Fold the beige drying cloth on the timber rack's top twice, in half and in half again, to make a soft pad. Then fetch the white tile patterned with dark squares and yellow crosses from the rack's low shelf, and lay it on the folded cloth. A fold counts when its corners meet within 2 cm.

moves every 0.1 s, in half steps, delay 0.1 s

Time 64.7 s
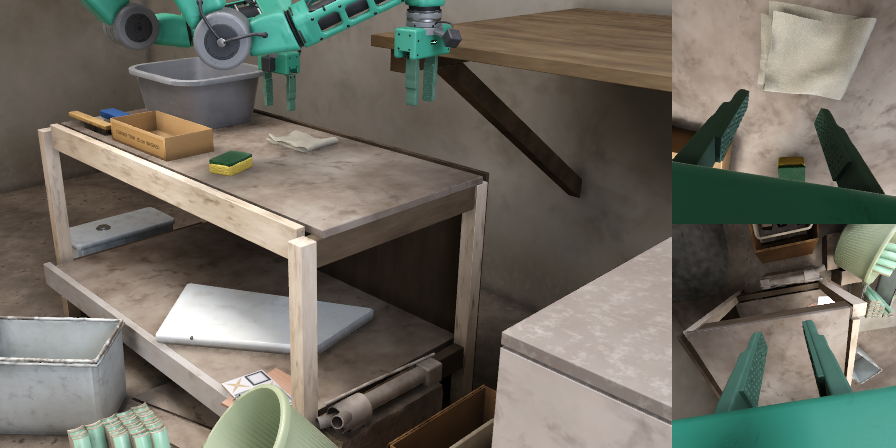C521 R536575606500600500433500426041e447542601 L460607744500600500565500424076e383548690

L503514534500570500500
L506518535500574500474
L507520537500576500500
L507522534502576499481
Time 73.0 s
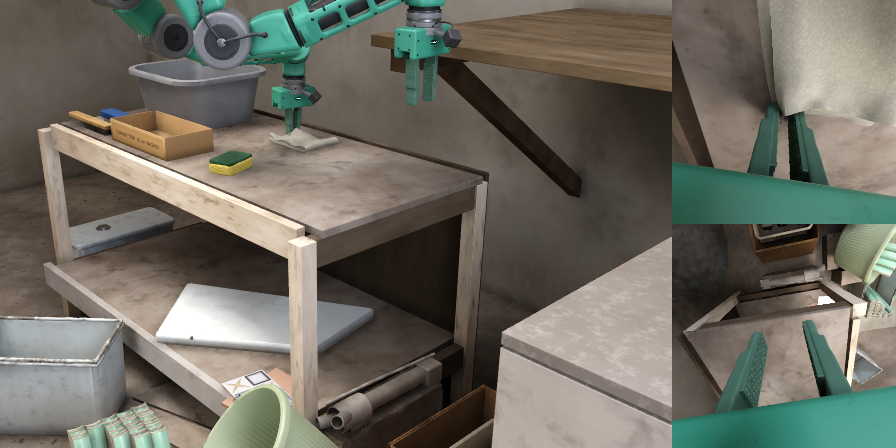C521 R536575606500600500433500426041e447542601 L467634767497600506418500443012e398555703

L499500498
L499486498
L498468496501498502514
L499452494
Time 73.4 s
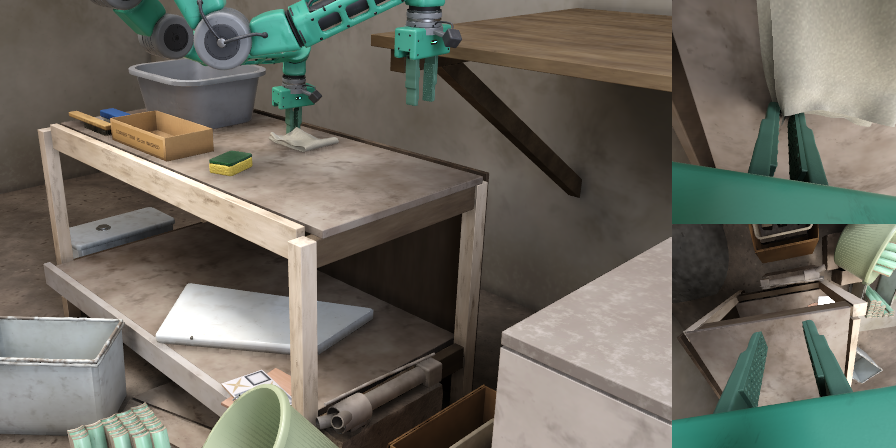C521 R536575606500600500433500426041e447542601 L467632767496600506418500443012e398554703

L498440486497496499540
L495430476496492497540
L495430471494486496540
L495444471491480495540
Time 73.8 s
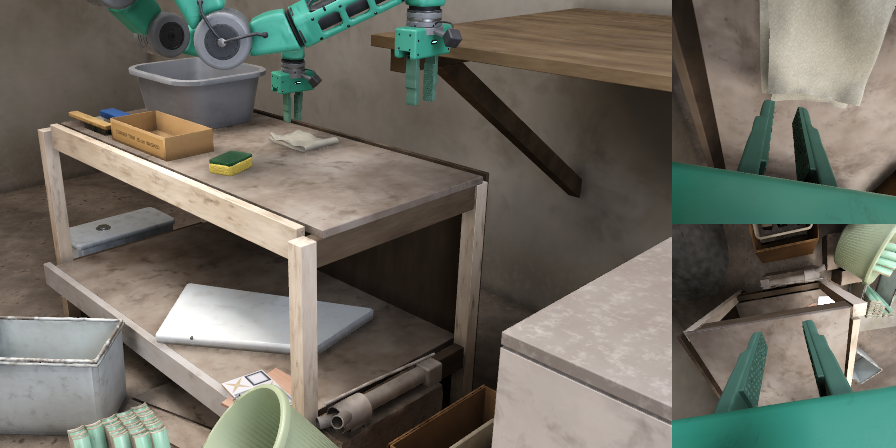C521 R536575606500600500433500426041e447542601 L466619763497600504420500440030e395553700

L497462479493482495535
L497482490
L501496497497498499500
hold
